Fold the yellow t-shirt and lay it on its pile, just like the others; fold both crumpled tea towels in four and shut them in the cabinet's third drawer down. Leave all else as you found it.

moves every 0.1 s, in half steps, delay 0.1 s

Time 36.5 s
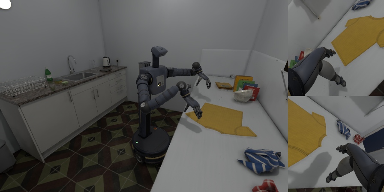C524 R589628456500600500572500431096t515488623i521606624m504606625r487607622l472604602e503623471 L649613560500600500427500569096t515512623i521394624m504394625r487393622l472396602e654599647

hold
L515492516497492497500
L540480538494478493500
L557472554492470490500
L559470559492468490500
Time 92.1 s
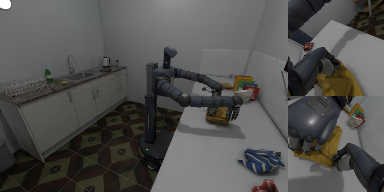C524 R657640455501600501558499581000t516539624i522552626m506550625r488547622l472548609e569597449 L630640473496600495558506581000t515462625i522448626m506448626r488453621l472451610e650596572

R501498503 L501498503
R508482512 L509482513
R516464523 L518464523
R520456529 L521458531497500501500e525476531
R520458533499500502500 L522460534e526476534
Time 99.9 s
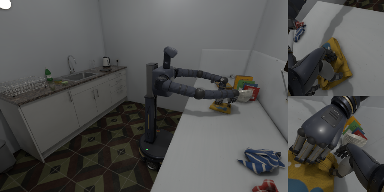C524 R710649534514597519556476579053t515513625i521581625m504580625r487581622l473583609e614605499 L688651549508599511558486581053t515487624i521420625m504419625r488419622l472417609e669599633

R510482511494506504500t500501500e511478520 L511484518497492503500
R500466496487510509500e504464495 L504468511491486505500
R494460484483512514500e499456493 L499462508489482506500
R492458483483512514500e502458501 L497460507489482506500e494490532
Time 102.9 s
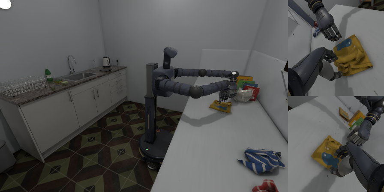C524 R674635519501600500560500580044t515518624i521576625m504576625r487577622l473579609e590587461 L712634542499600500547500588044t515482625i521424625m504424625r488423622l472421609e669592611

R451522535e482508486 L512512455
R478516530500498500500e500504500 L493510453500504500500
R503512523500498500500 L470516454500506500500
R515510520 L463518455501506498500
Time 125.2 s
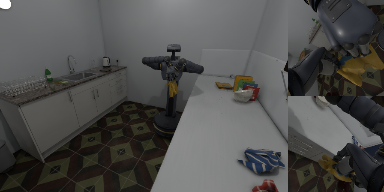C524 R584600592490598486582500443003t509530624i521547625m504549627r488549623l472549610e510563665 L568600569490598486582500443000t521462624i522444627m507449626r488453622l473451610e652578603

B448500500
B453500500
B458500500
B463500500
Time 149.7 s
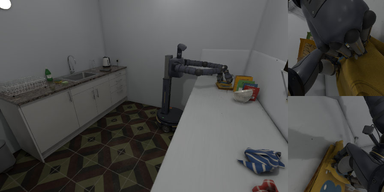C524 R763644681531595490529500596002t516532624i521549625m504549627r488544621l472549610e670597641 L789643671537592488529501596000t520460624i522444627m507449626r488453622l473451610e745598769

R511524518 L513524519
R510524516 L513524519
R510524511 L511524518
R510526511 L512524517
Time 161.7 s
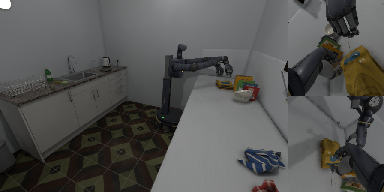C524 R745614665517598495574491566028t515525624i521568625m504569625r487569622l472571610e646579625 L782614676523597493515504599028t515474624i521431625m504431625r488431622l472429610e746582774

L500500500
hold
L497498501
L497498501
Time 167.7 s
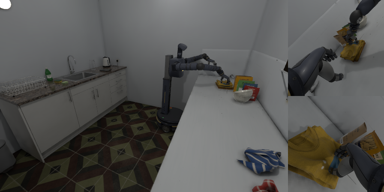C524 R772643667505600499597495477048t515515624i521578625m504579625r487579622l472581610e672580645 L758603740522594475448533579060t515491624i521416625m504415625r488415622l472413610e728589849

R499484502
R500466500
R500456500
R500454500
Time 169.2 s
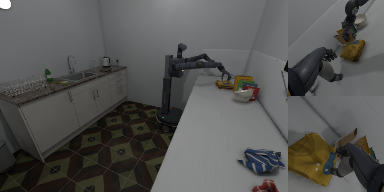C524 R772630667505600499597495477048t515515624i521578625m504579625r487579622l472581610e670574645 L758603740522594475448533579060t515491624i521416625m504415625r488415622l472413610e728589849

hold
hold
hold
B500500498
B500500495
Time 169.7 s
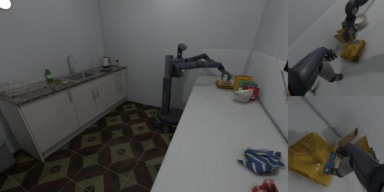C524 R772630667505600499597495477048t515515624i521578625m504579625r487579622l472581610e670574645 L758603741522594475448533579060t515491624i521416625m504415625r488415622l472413610e728589849

B500500490
B500500486
B500500482
B500500478
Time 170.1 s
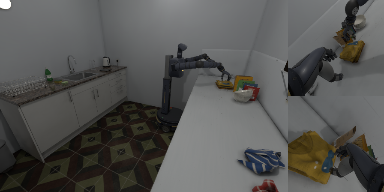C524 R769630662505600498596495474048t515515624i521578625m504579625r487579622l472581610e666574643 L758603737521594474450533580060t515491624i521416625m504415625r488415622l472413610e732589845

B500500475
R498500499 B500500472
L501500498 B500500468
B500500463
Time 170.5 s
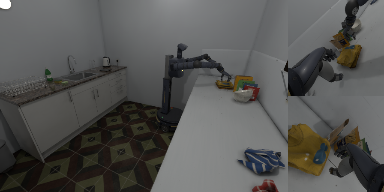C524 R761630651505600498594495466048t515515624i521578625m504579625r487579622l472581610e656574639 L756603726519594473457533584060t515491624i521416625m504415625r488415622l472413610e739589835

R499500497 B500500459
B500500456
B500500452
B500500449
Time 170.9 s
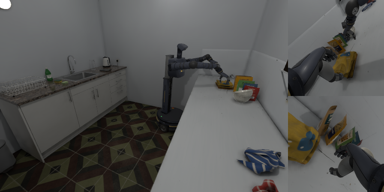C524 R747630634504600498589495454048t515515624i521578625m504579625r487579622l472581610e640574636 L752603709515594471468533589060t515491624i521416625m504415625r488415622l472413610e749589819

R498500499 L498500499 B500500446
B500500443
B500500440
B500500437
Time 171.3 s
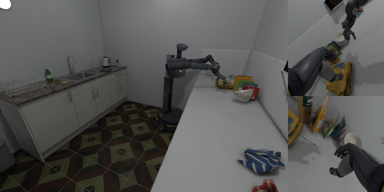C524 R728630617504600497581495442048t515515624i521578625m504579625r487579622l472581610e625574635 L744603691511594469481533593060t515491624i521416625m504415625r488415622l472413610e756589802

B500500434
R498498499 B500500431
B500500429
B500500427
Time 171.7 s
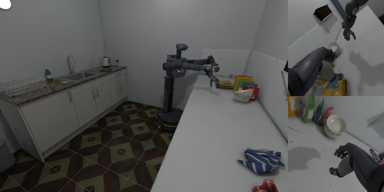C524 R694630597503600496566495425048t515515624i521578625m504579625r487579622l472581610e595574638 L726603665504594467502533594060t515491624i521416625m504415625r488415622l472413610e764589768

B500500425
B500500422
B500500420
B500500419
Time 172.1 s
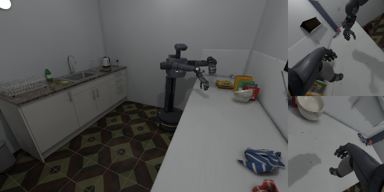C524 R662630586502600496550495414048t515515624i521578625m504579625r487579622l472581610e576574644 L706603647497594467521533592060t515491624i521416625m504415625r488415622l472413610e764589743

L497498501 B500500418
B500500416
B500500414
B500500413
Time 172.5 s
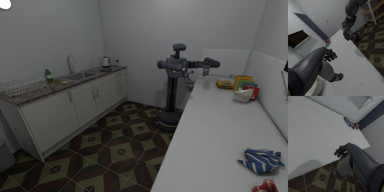C524 R613630582501600495524495403048t515515624i521578625m504579625r487579622l472581610e544574664 L673603628488594469546533583060t515491624i521416625m504415625r488415622l472413610e753589700

B500500413
B500500412
B500500412
B500500411
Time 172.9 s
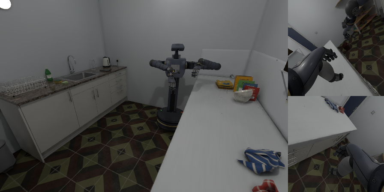C524 R568630590500600495498495400048t515515624i521578625m504579625r487579622l472581610e523574688 L638603619480594474566533568060t515491624i521416625m504415625r488415622l472413610e734589668

B500500411
B500500411
B500500412
B500500412
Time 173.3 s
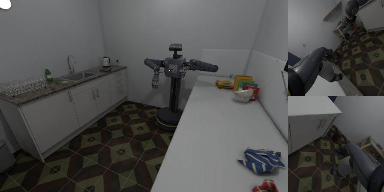C524 R527630610499600495472495404048t515515624i521578625m504579625r487579622l472581610e509574717 L601603620474594480581533548060t515491624i521416625m504415625r488415622l472413610e707589641

B500500413
B500500414
B500500415
B500500415
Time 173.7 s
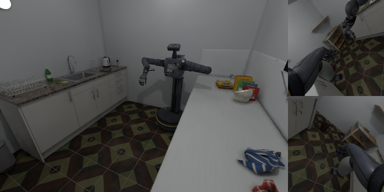C524 R493630640497600496448495415048t515515624i521578625m504579625r487579622l472581610e503574747 L567603630470594487591533526060t515491624i521416625m504415625r488415622l472413610e675589623

B500500417
B500500419
B500500421
B500500422
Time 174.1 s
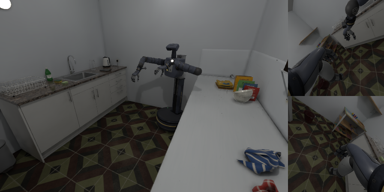C524 R469630676496600497429495430048t515515624i521578625m504579625r487579622l472581610e505574777 L538603647468594495595533502060t515491624i521416625m504415625r488415622l472413610e642589615

B500500424
L500500500 B500500427
B500500429
B500500432
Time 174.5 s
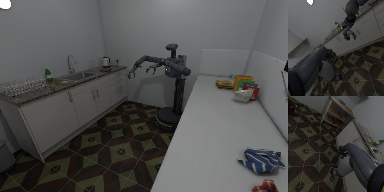C524 R455630712496600497415495448048t515515624i521578625m504579625r487579622l472581610e513574803 L516603669467594502593533481060t515491624i521416625m504415625r488415622l472413610e610589614

B500500434
B500500437
B500500440
B500500444
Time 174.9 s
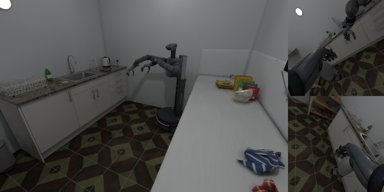C524 R450630746495600498406495466048t515515624i521578625m504579625r487579622l472581610e524574823 L501603692468594509587533463060t515491624i521416625m504415625r488415622l472413610e583589619

R501500498 B500500447
B500500449
B500500452
L501500498 B500500456
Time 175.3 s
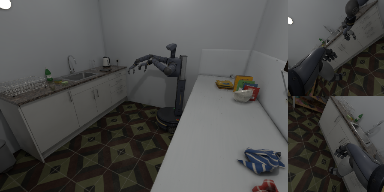C524 R451630773495600499402495481048t515515624i521578625m504579625r487579622l472581610e535574837 L493603712470594514580533450060t515491624i521416625m504415625r488415622l472413610e563589627

B500500460
B500500464
R501498498 B500500468
B500500471
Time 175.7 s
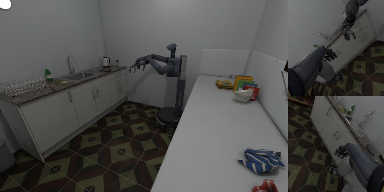C524 R454630794495600500400495493048t515515624i521578625m504579625r487579622l472581610e545574846 L489603727472594517574533441060t515491624i521416625m504415625r488415622l472413610e549589634

B500500475
B500500479
R501500498 L503498499 B500500483
R499500497 L502498496 B500500486
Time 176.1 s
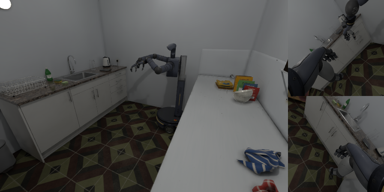C524 R457629804495600500400495499048t515515624i521578625m504579625r487579622l472581610e550574850 L487603736473594519570533436060t515491624i521416625m504415625r488415622l472413610e543589638

R499500497 B500500490
B500500495
hold
hold
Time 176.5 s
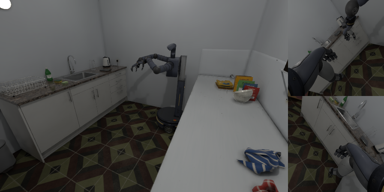C524 R458630809495600500400495502048t515515624i521578625m504579625r487579622l472581610e553574852 L487603740474594520568533434060t515491624i521416625m504415625r488415622l472413610e539589640

hold
B503500500
B510500500
B518500500
B527500500
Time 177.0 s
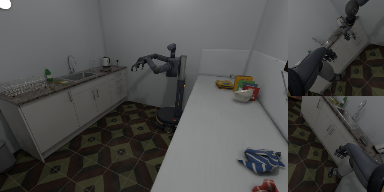C524 R456629810495600500400495502048t515515624i521578625m504579625r487579622l472581610e549574853 L485603740473594520568533434060t515491624i521416625m504415625r488415622l472413610e536589642

B535500501
B542500501
B548500501
B554500500
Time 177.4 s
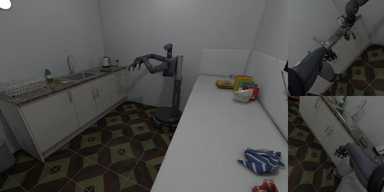C524 R441629815495600500400495502048t515515624i521578625m504579625r487579622l472581610e533574859 L470603745473594520568533434060t515491624i521416625m504415625r488415622l472413610e519589647

B559500501
B564500501
B568500501
B570500501
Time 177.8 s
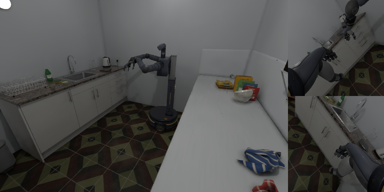C524 R416629823495600500400495502048t515515624i521578625m504579625r487579622l472581610e506574867 L445603753473594520568533434060t515491624i521416625m504415625r488415622l472413610e494589655

B571500501
B571500501
B570500501
B569500501
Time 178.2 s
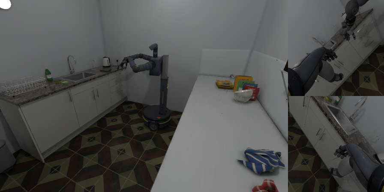C524 R386630832495600500400495502048t515515624i521578625m504579625r487579622l472581610e477574877 L415603763473594520568533434060t515491624i521416625m504415625r488415622l472413610e465589665

B567500501
B563500501
B558500500
B553500500
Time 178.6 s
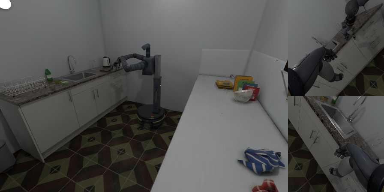C524 R359630840495600500400495502048t515515624i521578625m504579625r487579622l472581610e451574885 L388603771474594519568533435060t515491624i521416625m504415625r488415622l472413610e439589673

B547500500
B540500501
B533500501
B525500500
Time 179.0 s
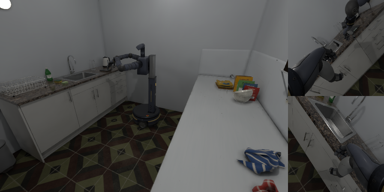C524 R340630846495600500400495501048t515515624i521578625m504579625r487579622l472581610e433574890 L369603777474594519568532435060t515491624i521416625m504415625r488415622l472413610e422589678

B517500500
B509500500
hold
hold
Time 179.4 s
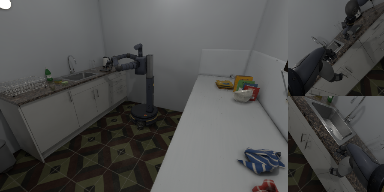C524 R334630848495600500400495501048t515515624i521578625m504579625r487579622l472581610e429574892 L363603779474594519568533435060t515491624i521416625m504415625r488415622l472413610e417589680

hold
hold
hold
R518506534504504511500
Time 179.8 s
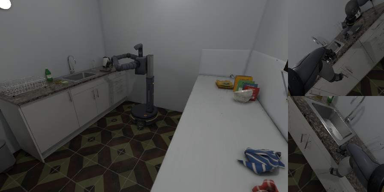C524 R335629848495600500400495501048t515515624i521578625m504579625r487579622l472581610e429574892 L364603779473594519568533435060t515491624i521416625m504415625r488415622l472413610e418589680

R536512567505508522500
R546516582506510527500
R547518580506510527500
R542516576506508527500e560514571
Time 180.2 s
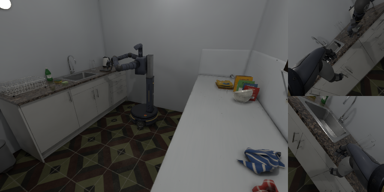C524 R340632859482598504402482506048t515515624i521578625m504579625r487579622l472581610e437574904 L364603779473594520568533435060t515491624i521416625m504415625r488415622l472413610e417589680

R541518575506508527500e559522564
R542518576507510527500
R544518579507510527500
R541516580506510527500
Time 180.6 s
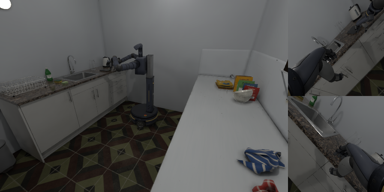C524 R350636878461591512409459512048t515515624i521578625m504579625r487579622l472581610e454582921 L364603779473594520568533435060t515491624i521416625m504415625r488415622l472413610e418589680

R541518580506510525500e567544546
R540518577508510526500e566540538
R540516577507510527500e568540535
R542518578507510527500e568542529 Le501500498
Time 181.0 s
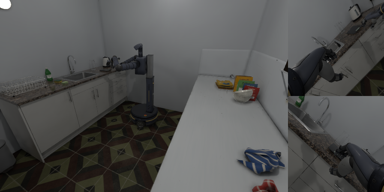C524 R358639896445581519420442516048t515515624i521578625m504579625r487579622l472581610e468591930 L364603779473594519568533435060t515491624i521416625m504415625r488415622l472413610e417589680

R541518580507510527500e566538523
R540518577507508527500e562538517
R540518577507508527500e558534513
R540520577506510527500e549528509
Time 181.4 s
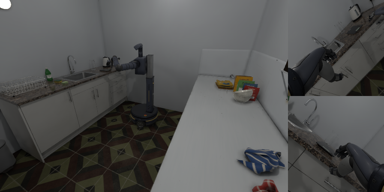C524 R366642911433569526433428517048t515515624i521578625m504579625r487579622l472581610e479597934 L364603779473594520568533435060t515491624i521416625m504415625r488415622l472413610e418588680

R540518577506510527500e541524505
R539518579507510527500e533516504
R539520579507510527500
R540520577507510527500
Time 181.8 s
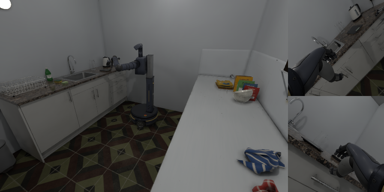C524 R374645928422553534450415518048t515515624i521578625m504579625r487579622l472581610e488602935 L364603779473594519568533435060t515491624i521416625m504415625r488415622l472413610e418589680

R536516571506508525500
R522510543504506515500
R509504515
hold
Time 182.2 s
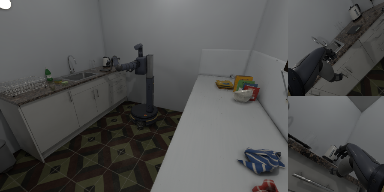C524 R381648943417538541466407517048t515515624i521578625m504579625r487579622l472581610e492606935 L364603779473594519568533435060t515491624i521416625m504415625r488415622l472413610e418589680

hold
hold
hold
R499498502
R498498504
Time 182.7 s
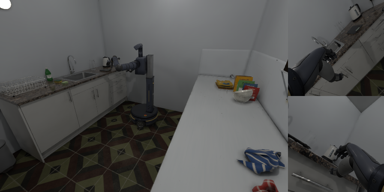C524 R381648943417538541466407517048t515515624i521578625m504579625r487579622l472581610e492606935 L364603779473594519568533435060t515491624i521416625m504415625r488415622l472413610e418589680

hold
R500500500
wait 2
Rt504502501i500504500
Rt528516499i501519499m500512502r500505500l500501499
